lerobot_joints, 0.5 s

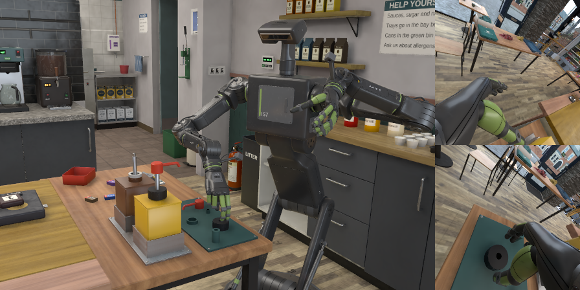R joints 57 19 -74 88 51 -55 12, 496 48 58, 1 1 -100, 59 81 1, 72, tips 15 3 124, 24 90 126, 6 90 125, -10 40 66, -21 39 59. L joints 48 83 -21 138 55 -78 141, 457 312 413, 73 -51 -45, -47 -86 21, 96, tips 15 12 123, 21 -106 124, 4 -106 125, -13 -107 122, -28 -104 102. Torso joints 465. Base. Camera 1509 837 613, -76 -61 -24, -63 78 2
{"right_j1.pos": 56.8, "right_j2.pos": 19.0, "right_j3.pos": -74.3, "right_j4.pos": 88.0, "right_j5.pos": 50.9, "right_j6.pos": -55.0, "right_j7.pos": 12.2, "right_grip.pos": 75, "right_thumb_x.pos": 14.7, "right_thumb_y.pos": 2.8, "right_thumb_z.pos": 124.4, "right_index_x.pos": 24.2, "right_index_y.pos": 89.9, "right_index_z.pos": 125.5, "right_middle_x.pos": 6.3, "right_middle_y.pos": 90.0, "right_middle_z.pos": 125.4, "right_ring_x.pos": -9.5, "right_ring_y.pos": 40.5, "right_ring_z.pos": 66.1, "right_little_x.pos": -21.5, "right_little_y.pos": 39.4, "right_little_z.pos": 59.4, "left_j1.pos": 47.9, "left_j2.pos": 83.4, "left_j3.pos": -21.3, "left_j4.pos": 138.0, "left_j5.pos": 55.1, "left_j6.pos": -77.8, "left_j7.pos": 140.6, "left_grip.pos": 100, "left_thumb_x.pos": 15.0, "left_thumb_y.pos": 12.0, "left_thumb_z.pos": 123.1, "left_index_x.pos": 21.1, "left_index_y.pos": -105.7, "left_index_z.pos": 124.2, "left_middle_x.pos": 4.0, "left_middle_y.pos": -106.2, "left_middle_z.pos": 125.3, "left_ring_x.pos": -12.6, "left_ring_y.pos": -106.9, "left_ring_z.pos": 121.5, "left_little_x.pos": -28.2, "left_little_y.pos": -104.4, "left_little_z.pos": 102.2, "t1.pos": 465.5, "forward.pos": 0.0, "left.pos": 0.0, "turn_left.pos": 0.0}

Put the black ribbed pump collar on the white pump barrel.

{"right_j1.pos": 55.0, "right_j2.pos": 18.6, "right_j3.pos": -75.0, "right_j4.pos": 86.0, "right_j5.pos": 49.8, "right_j6.pos": -52.7, "right_j7.pos": 11.2, "right_grip.pos": 72, "right_thumb_x.pos": 14.7, "right_thumb_y.pos": 5.4, "right_thumb_z.pos": 124.4, "right_index_x.pos": 24.2, "right_index_y.pos": 87.9, "right_index_z.pos": 125.5, "right_middle_x.pos": 6.3, "right_middle_y.pos": 87.5, "right_middle_z.pos": 125.4, "right_ring_x.pos": -9.6, "right_ring_y.pos": 40.7, "right_ring_z.pos": 65.3, "right_little_x.pos": -21.7, "right_little_y.pos": 39.5, "right_little_z.pos": 58.9, "left_j1.pos": 47.9, "left_j2.pos": 83.4, "left_j3.pos": -21.3, "left_j4.pos": 138.0, "left_j5.pos": 55.1, "left_j6.pos": -77.8, "left_j7.pos": 140.6, "left_grip.pos": 100, "left_thumb_x.pos": 15.0, "left_thumb_y.pos": 11.9, "left_thumb_z.pos": 123.1, "left_index_x.pos": 21.1, "left_index_y.pos": -105.6, "left_index_z.pos": 124.2, "left_middle_x.pos": 4.0, "left_middle_y.pos": -106.2, "left_middle_z.pos": 125.3, "left_ring_x.pos": -12.6, "left_ring_y.pos": -106.9, "left_ring_z.pos": 121.5, "left_little_x.pos": -28.2, "left_little_y.pos": -104.4, "left_little_z.pos": 102.2, "t1.pos": 465.5, "forward.pos": -0.1, "left.pos": -0.1, "turn_left.pos": 0.0}
